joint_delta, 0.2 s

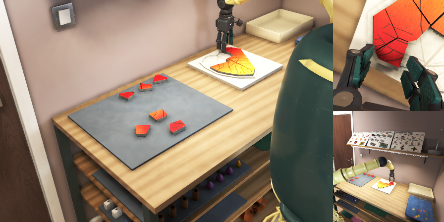R joints 120 43 25 71 -57 -60 -1, 862 -588 61, 3 -9 -100, -15 98 -9, 61. Torso joints 596. Base. Camera -217 861 855, 60 -57 -56, -70 -71 -3

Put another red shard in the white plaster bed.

R515486506521502487557507 B500500500
